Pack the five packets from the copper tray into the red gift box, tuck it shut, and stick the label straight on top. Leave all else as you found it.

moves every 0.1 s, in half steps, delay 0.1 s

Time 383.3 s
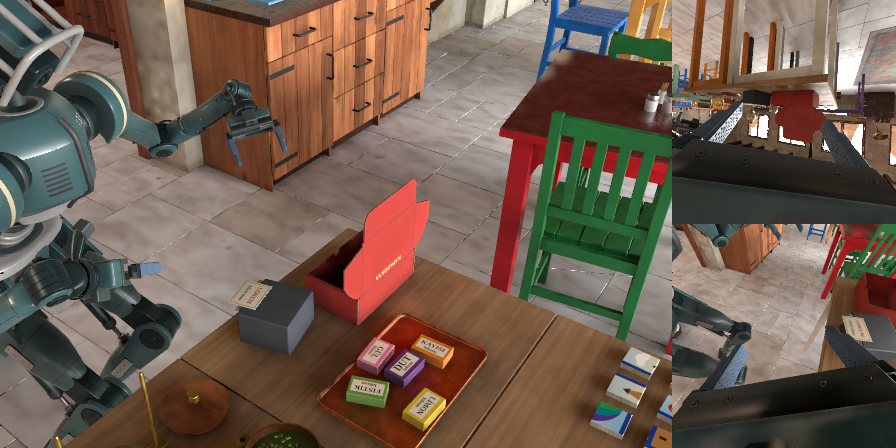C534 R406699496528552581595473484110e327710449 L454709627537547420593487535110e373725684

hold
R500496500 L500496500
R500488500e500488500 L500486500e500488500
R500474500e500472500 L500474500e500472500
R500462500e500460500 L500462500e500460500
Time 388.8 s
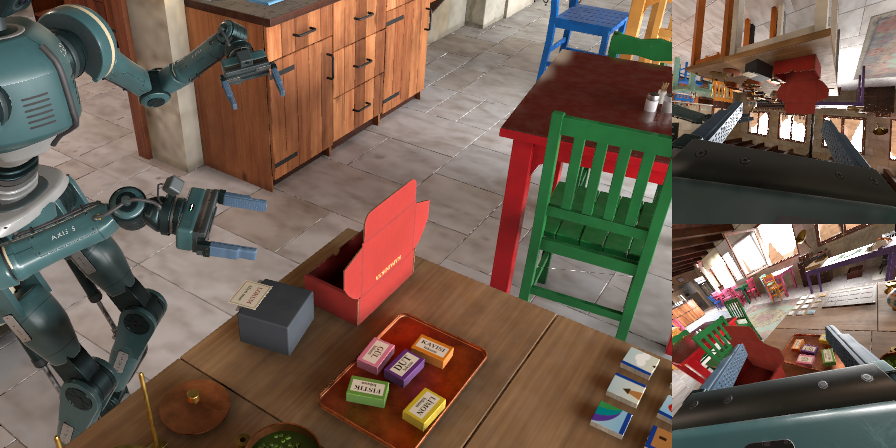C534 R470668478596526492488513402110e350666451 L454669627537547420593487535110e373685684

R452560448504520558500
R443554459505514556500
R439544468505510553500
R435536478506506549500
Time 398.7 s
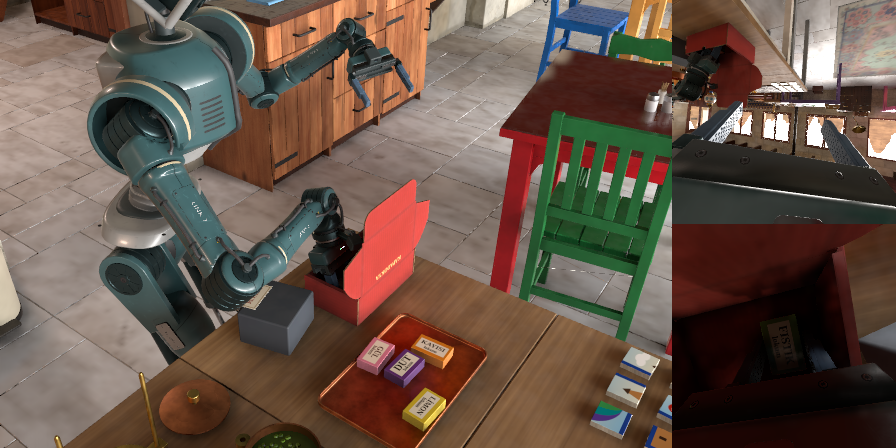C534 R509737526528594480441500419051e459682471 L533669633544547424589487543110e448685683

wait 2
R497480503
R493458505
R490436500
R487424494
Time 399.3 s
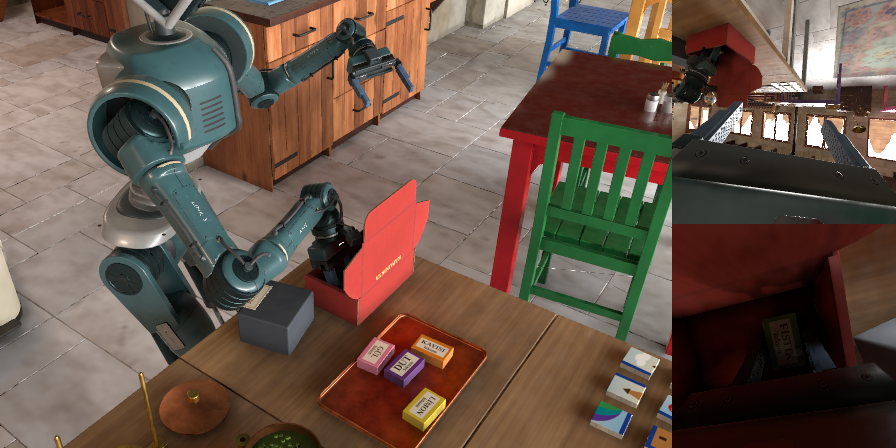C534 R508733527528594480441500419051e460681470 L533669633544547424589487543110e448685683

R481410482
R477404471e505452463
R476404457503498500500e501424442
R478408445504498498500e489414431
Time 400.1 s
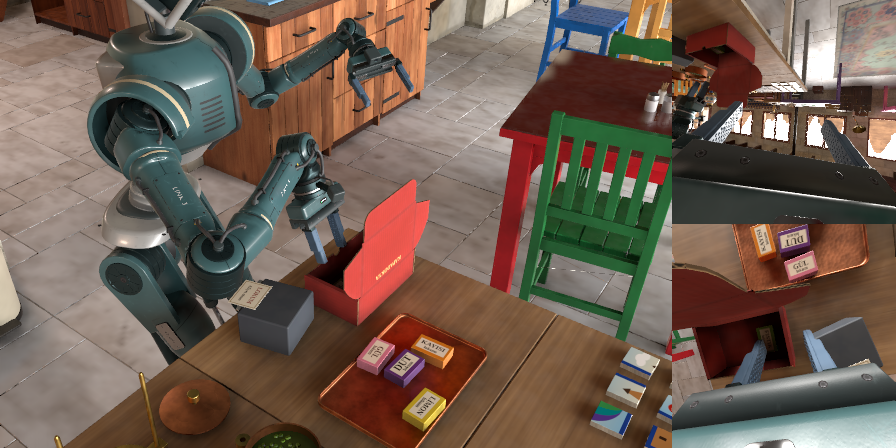C534 R500697511530594484442504419057e455659451 L533669633544547423589487543110e448685683

R513458402
R526474399501500498500
R540494401500502497500
R549512403
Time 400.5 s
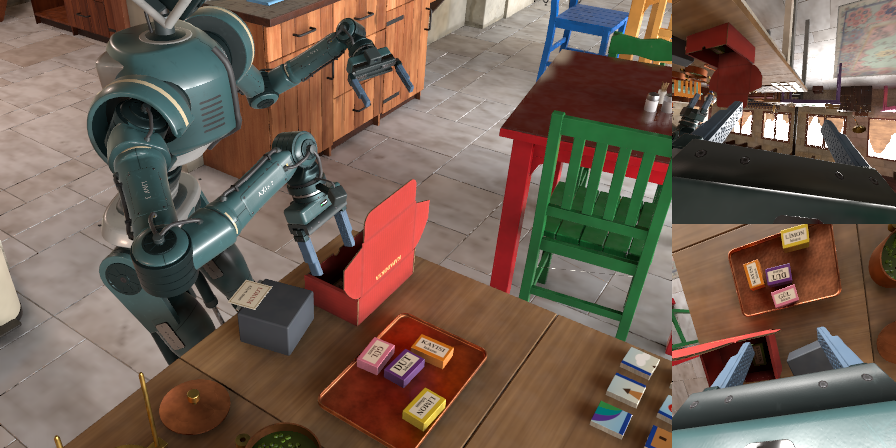C534 R504688488531594486442507419092e437648440 L533669633544547423589487543110e448685683

R555530411497502497500
R562544419497502497500
R565558427494504498500
R566564433494504498500
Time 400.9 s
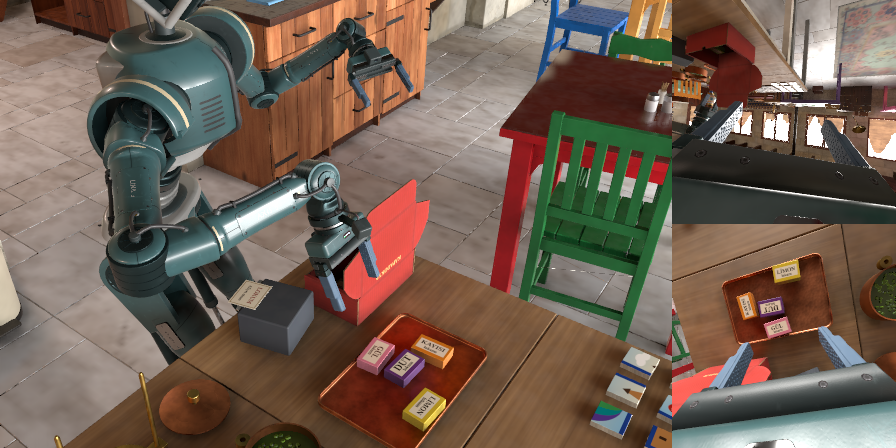C534 R514693472532593484441506419092e434649439 L533669633544547424589487543110e448685683

R564572441494504498500
R563578446493504496500
R559586453491504498500
R553586461491504498500
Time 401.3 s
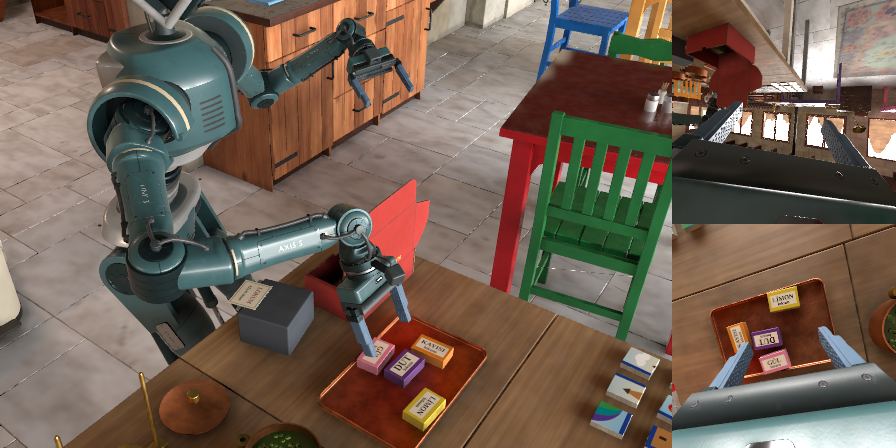C534 R527707459533592479439504421092e440654442 L533669633544547424589487543110e448685683

R540574471493504499500
R527558480494502498500
R515532491
R506514499498500499500
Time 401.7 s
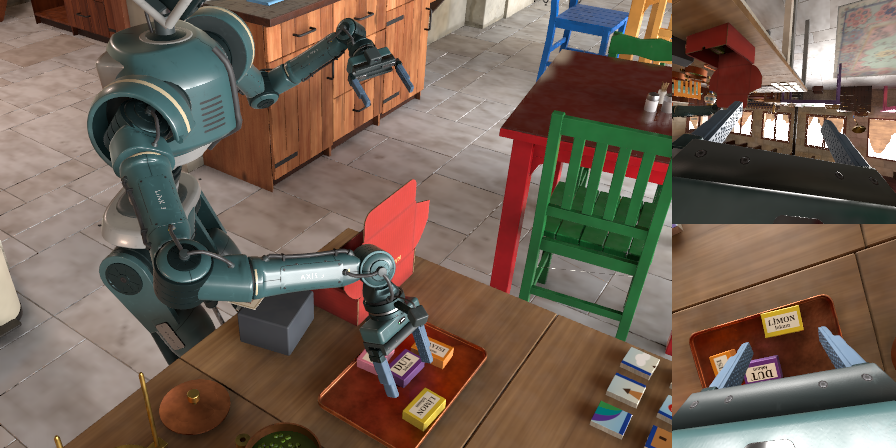C534 R536722452532591474437500422092e446661447 L533669633544547424589487543110e448685683

hold
hold
hold
hold
R507520495
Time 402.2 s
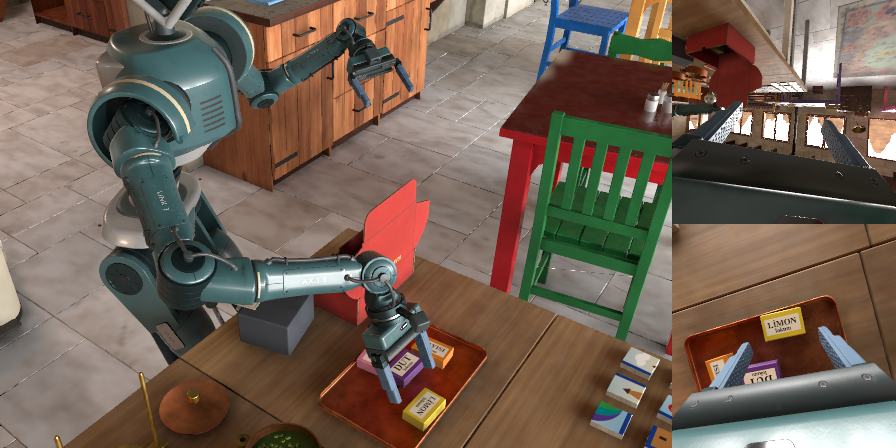C534 R536724452533591473437500422092e447661447 L533669633544547424589487543110e448685683

R513540490
R515548489
R513538490
R509532492
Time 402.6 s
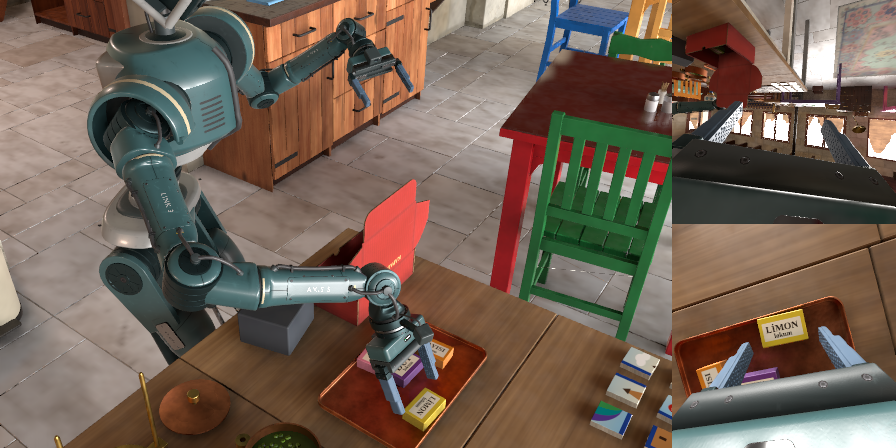C534 R539731450533591474437500422092e449665450 L533669633544547424589487543110e448685683

R509528492500500500475
R507520495
R503510497
hold
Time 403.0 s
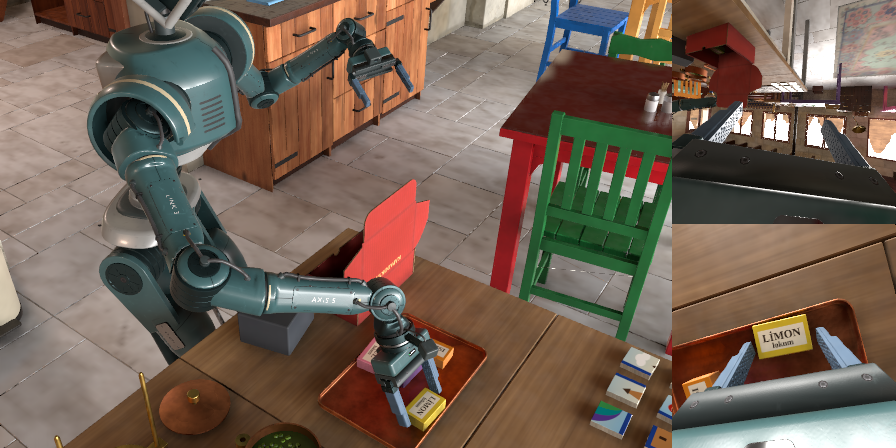C534 R540736449533591474437500422082e451666452 L533669633544547424589487543110e448685683

hold
hold
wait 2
R495478503
R485458509
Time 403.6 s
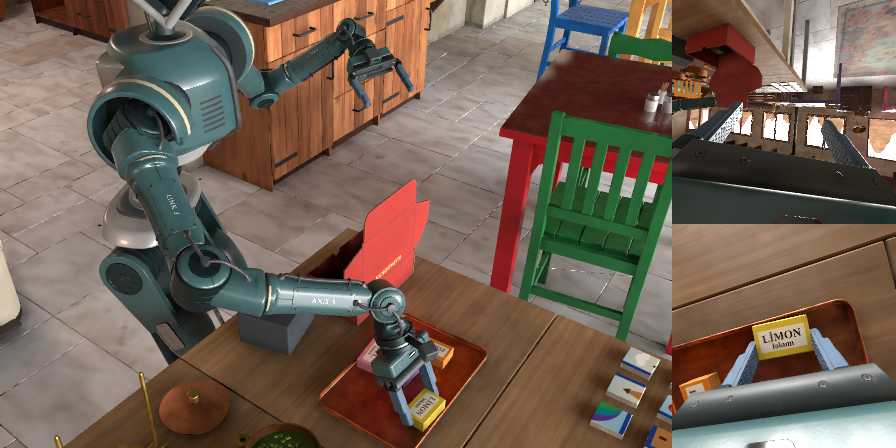C534 R540736448533591474437500422069e451666452 L533669633544547424589487543110e448685683

R460446517499500502500
R434448526499500504500e452464463
R414450532501498506500
R406454539502498507500
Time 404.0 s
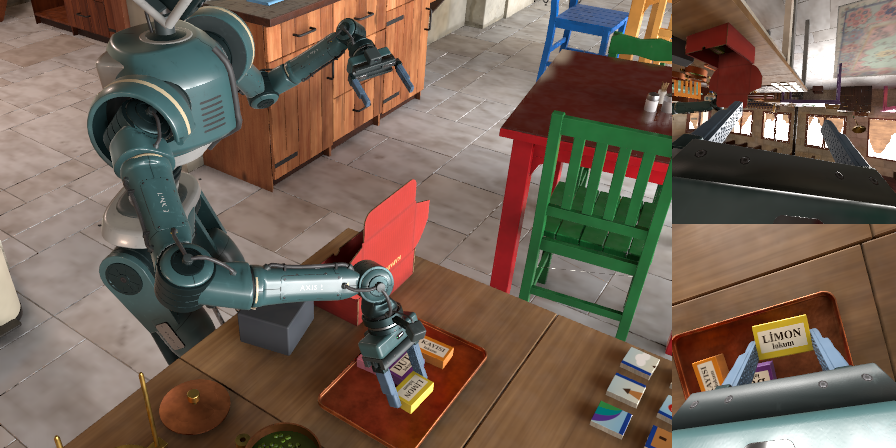C534 R533727452532591473437499422069e444661446 L533669633544547424589487543110e448685683

R401458545
R404462550502500504500
R407464556501500506500
R409468563
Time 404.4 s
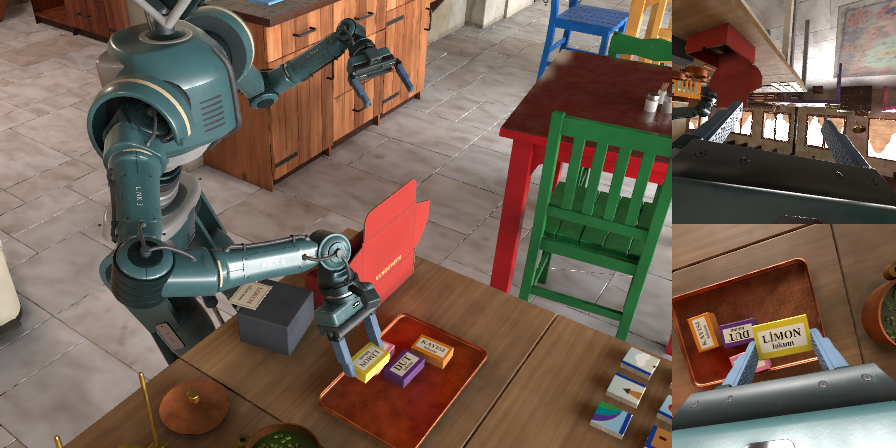C534 R513718460530592474438498422069e432654440 L533669633544547424589487543110e447685683

R417470572502498504500
R426474584
R444478594500500503500
R460484605500500503500
